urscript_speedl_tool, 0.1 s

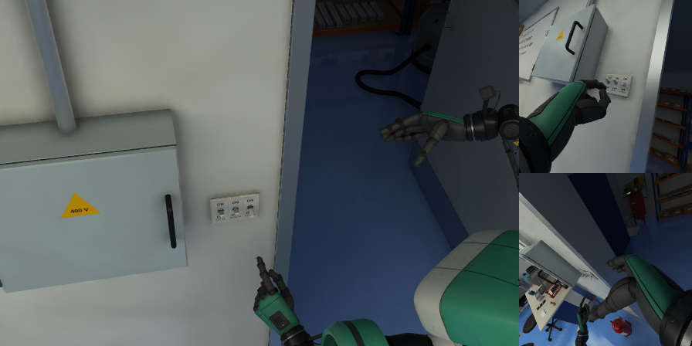R 326 831 951, -79 44 -42, -44 7 90, 96, tips 15 -12 123, 21 106 124, 4 106 125, -13 107 122, -28 104 102. L 65 1152 840, -8 15 99, 71 70 -5, 0, tips 33 -78 95, 29 -110 122, 5 -40 64, -10 -38 59, -22 -38 55. Camera 2251, 2 69 72, 100 -3 0

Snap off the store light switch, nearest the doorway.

speedl(in_tool([0.000, 0.000, 0.000, 0.00, 0.00, 0.00]), a=5) # right
rq_move(0) # right
set_thumb([0.000, 0.000, 0.000]) # right
set_index([0.000, 0.000, 0.000]) # right
set_middle([0.000, 0.000, 0.000]) # right
set_ring([0.000, 0.000, 0.000]) # right
set_little([0.000, 0.000, 0.000]) # right
speedl(in_tool([-0.005, 0.002, -0.009, 0.00, 0.00, 0.00]), a=5) # left
rq_move(255) # left
set_thumb([0.000, 0.000, 0.000]) # left
set_index([0.000, 0.000, 0.000]) # left
set_middle([0.000, 0.000, 0.000]) # left
set_ring([0.000, 0.000, 0.000]) # left
set_little([0.000, 0.000, 0.000]) # left
